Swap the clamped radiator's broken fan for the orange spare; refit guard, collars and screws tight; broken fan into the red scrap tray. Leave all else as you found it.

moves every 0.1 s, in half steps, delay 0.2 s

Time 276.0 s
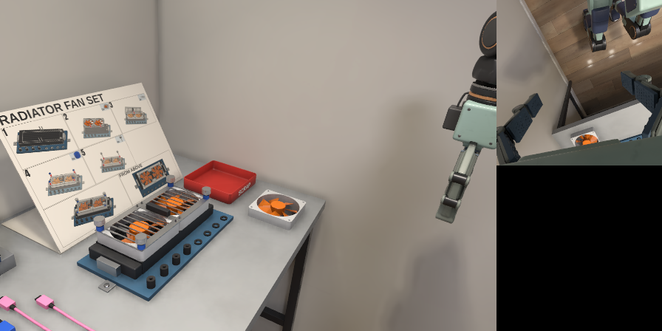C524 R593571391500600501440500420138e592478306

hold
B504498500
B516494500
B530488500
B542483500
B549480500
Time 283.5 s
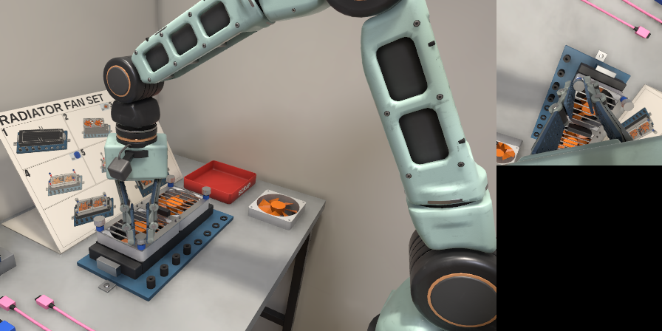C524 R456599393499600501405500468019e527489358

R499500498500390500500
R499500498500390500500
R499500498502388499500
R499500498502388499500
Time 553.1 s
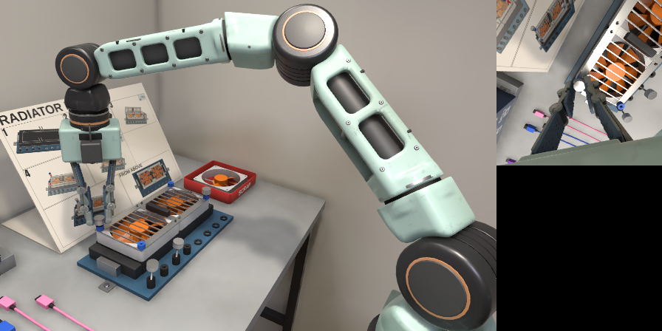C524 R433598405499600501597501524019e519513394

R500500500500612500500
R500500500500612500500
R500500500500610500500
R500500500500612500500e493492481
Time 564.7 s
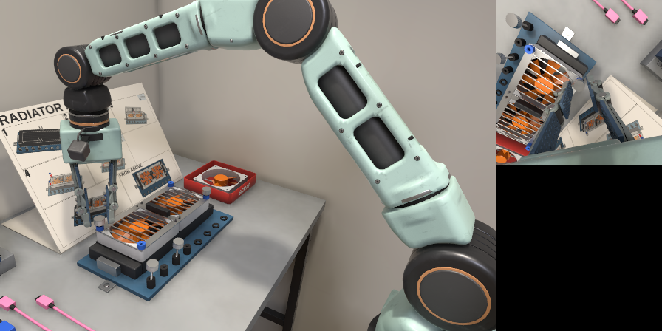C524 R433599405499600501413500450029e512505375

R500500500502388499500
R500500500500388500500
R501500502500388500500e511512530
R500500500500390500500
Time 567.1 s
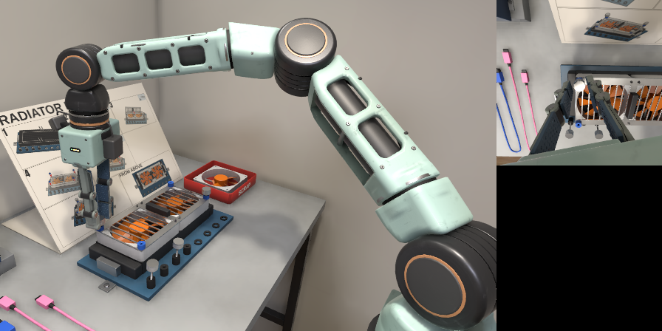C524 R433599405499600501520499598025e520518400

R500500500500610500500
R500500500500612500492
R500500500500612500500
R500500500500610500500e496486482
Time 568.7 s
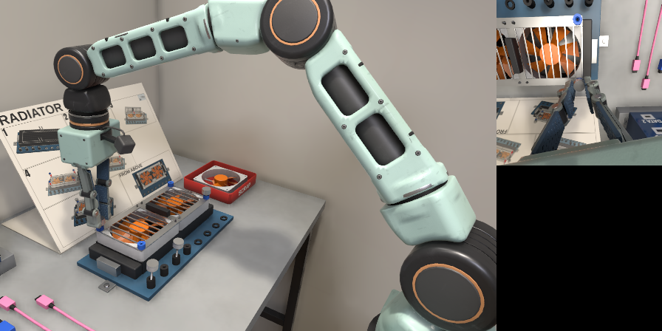C524 R433599405500600501467501406019e515506381

R500500500500612500500
R500500500500612500500
R500500500500612500500
R500500500500612500500e494498483
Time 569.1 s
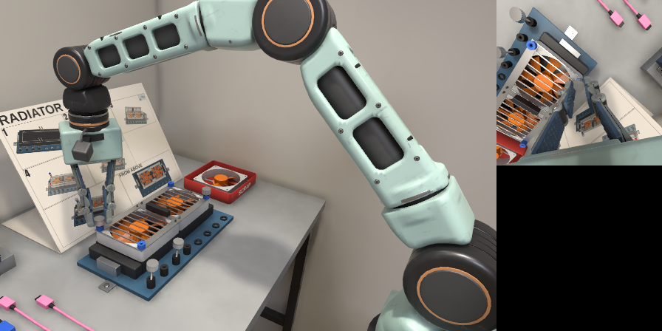C524 R433599405500600501407500462019e512505376

R500500500500614500500
R500500500500612500500
R500500500500612500500
R500500500500612500500
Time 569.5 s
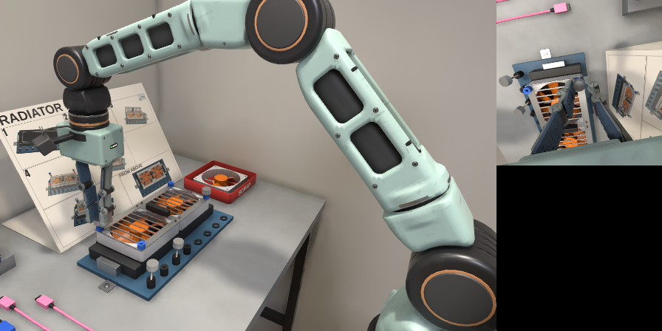C524 R433599405500600500411500546019e510505371

R500500500500610500500
R500500500500610500500
R500500500500612500500
R500500500500606500500
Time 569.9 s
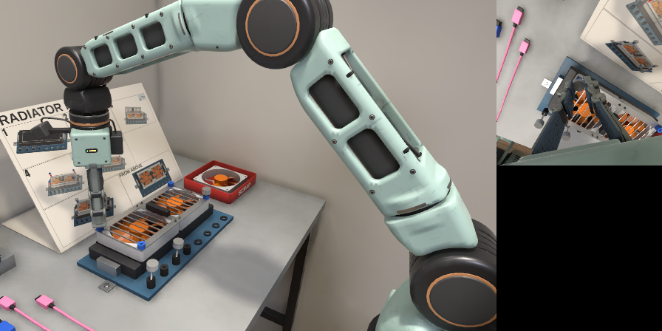C524 R433599405499600500475500597019e508504366

R500500500500566500500
hold
hold
hold
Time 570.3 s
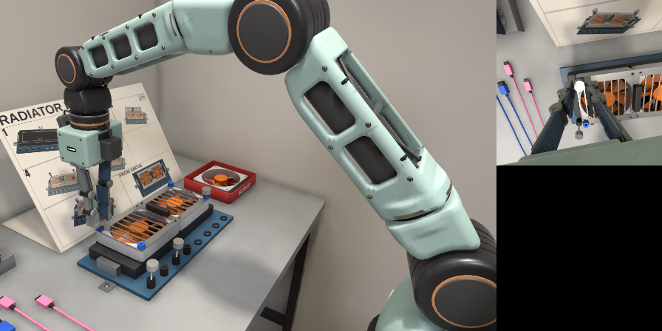C524 R433599405499600501535500594019e506505362

R500500500500494500510
R500500500500480500500
R500500500500452500500
R500500500500426500500
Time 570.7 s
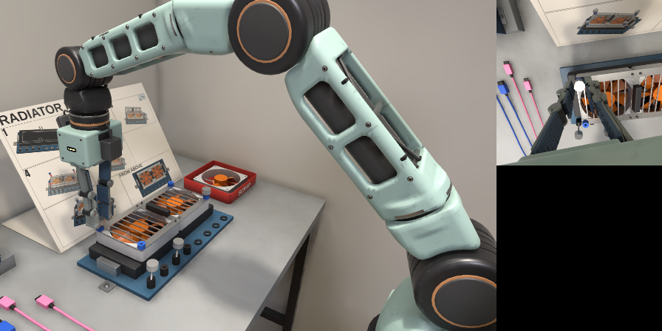C524 R433599405499600501532500595026e506505362

R500500500500414500500e511498524
R500500500500412500500
R501500502500412500500
R500500500500418500500
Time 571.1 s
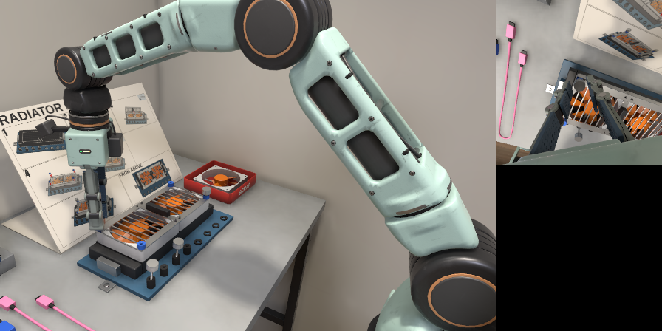C524 R433599405499600500476499597029e507504365

R500500500500450500500
hold
R500500500500498500500
hold
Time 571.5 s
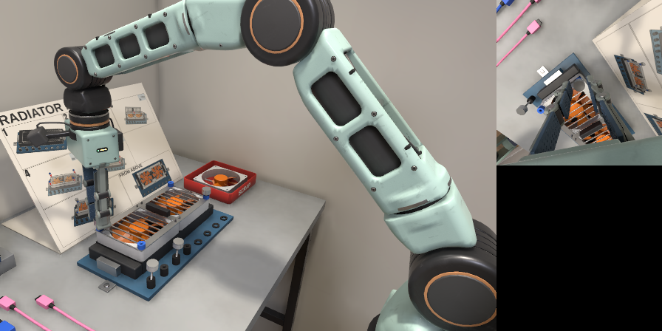C524 R433599405499600501434499575029e509504368

R500500500500502500479
R500500500500508500500
R500500500500520500500
R500500500500548500500
R500500500500574500500
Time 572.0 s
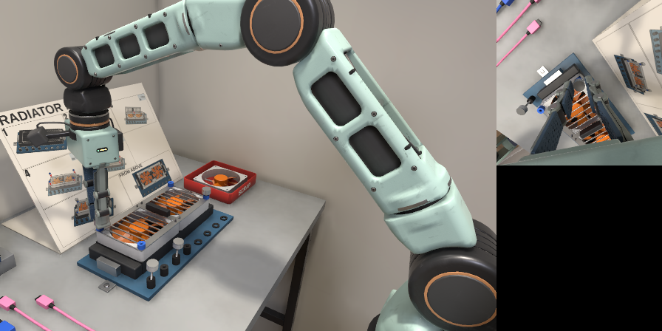C524 R433599405499600501436499577021e509504368

R500500500500586500500
R500500500500588500500
R500500500500588500500
R500500500500584500500
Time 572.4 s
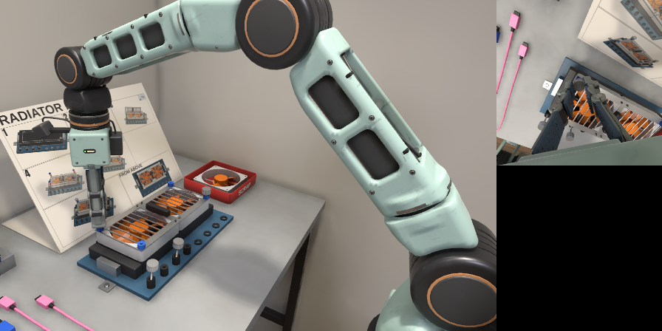C524 R433599405499600500479499598019e508504365

R500500500500552500500
R500500500500520500500
hold
hold
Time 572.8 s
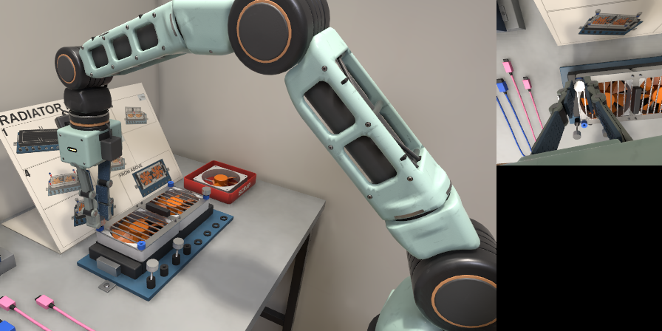C524 R433599405499600500532500595019e506505362

R500500500500502500511
hold
hold
hold
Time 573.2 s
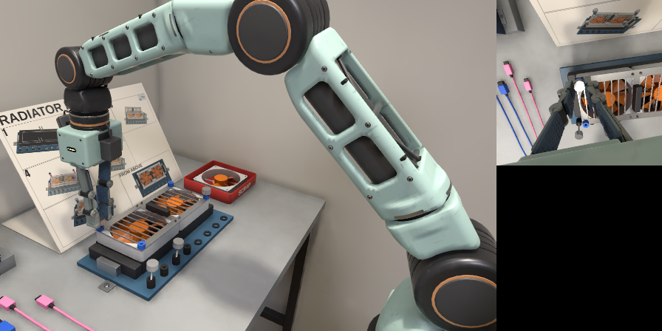C524 R433599405499600500534500594021e506505362

R500498500500494500500
R500496500500468500500
R500494500500436500500
R500494500500412500500e513496523
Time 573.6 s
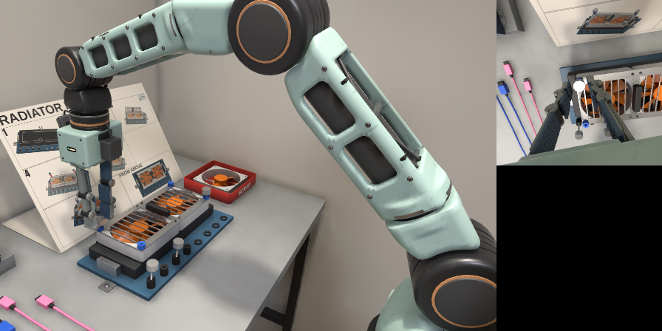C524 R433599405499600500533500594030e506505362

R500492500502398499500
R500490500500392500500
R500492500500390500500
R501492502500390500500
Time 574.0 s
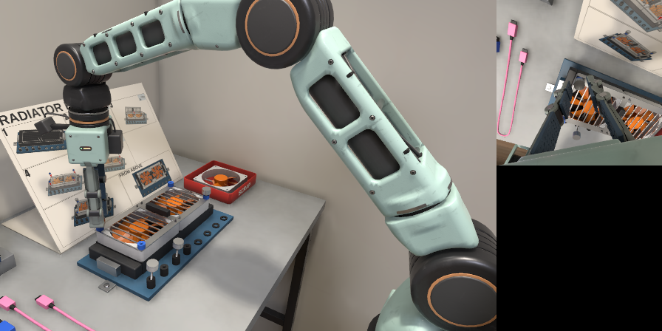C524 R433597405499600501471499596030e508504366

R500492500500392500500
R500492500500390500500
R502492499500390500500
R504492499500390500500
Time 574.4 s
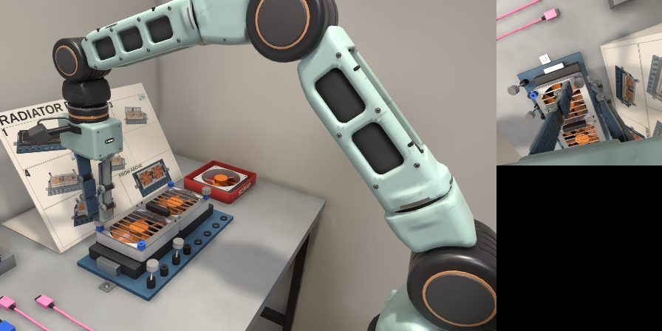C524 R433595405499600501410499543030e511503370

R504492500500390500500
R506492500500390500500e516500526
R508492499500394500500e518498525
R515494499502408499500e519494516
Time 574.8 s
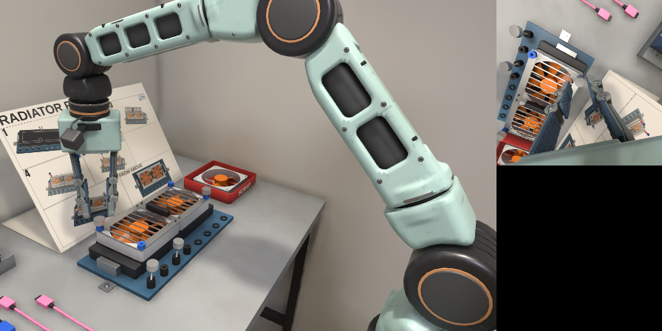C524 R433594405499600501408499461030e514503374

R520496497502420499500
R540498493501424502500
R561498492501418502500
R579498489503406503500
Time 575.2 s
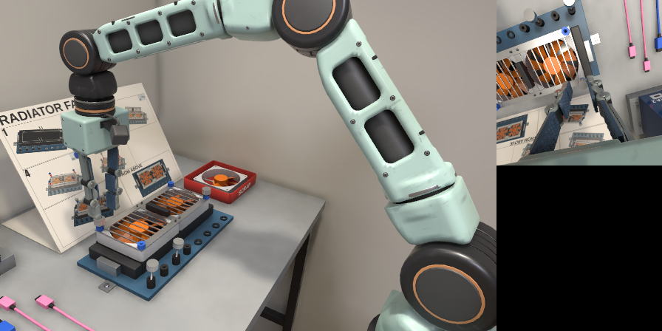C524 R436592404499600501457501410030e518501378

R588500488505396502500
R592500489507392502500
R590500490506394500500
R579500489506406498500
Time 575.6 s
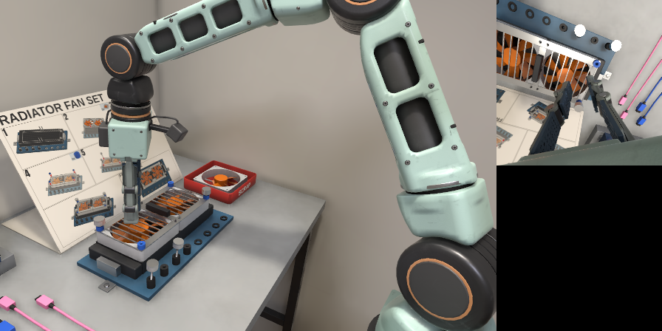C524 R453592402496600503525504403030e534492376

R563506491506422498500
R541516495504448499500
R521528499502472499500
R506536500499488498500
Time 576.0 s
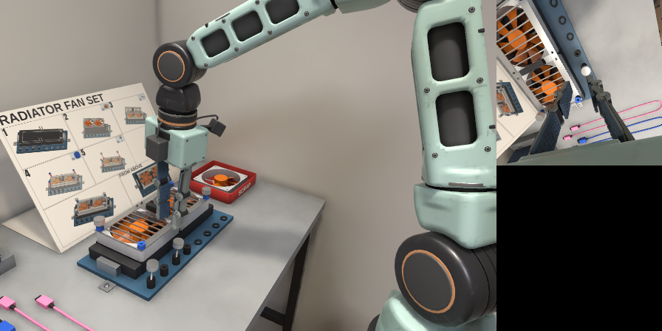C524 R470593400493600505582508444030e549485370

R500538500
R499524503
R500508500
hold
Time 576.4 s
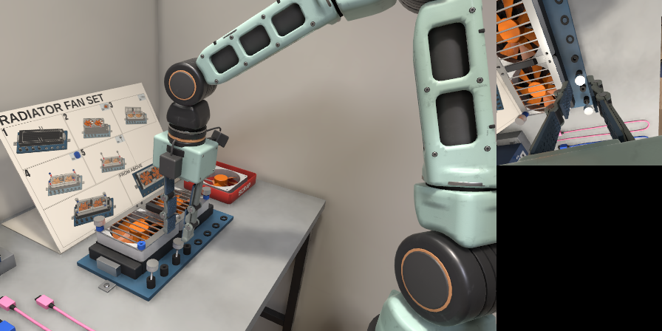C524 R472600400493600504589508455030e549486372

hold
R500510500501500502500
R500518500501500504500
R500520500502500506500
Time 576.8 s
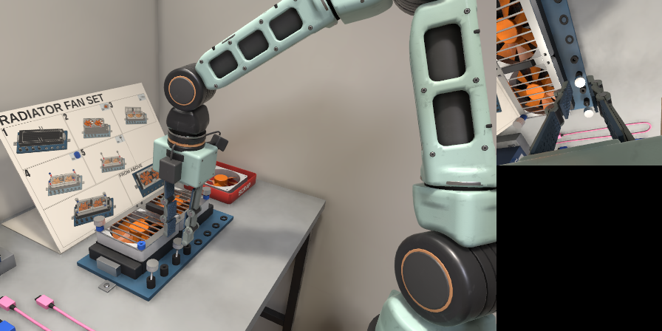C524 R472601400493600504589508455030e548486373

R500516500
R502510499503500501500
R500504500
hold
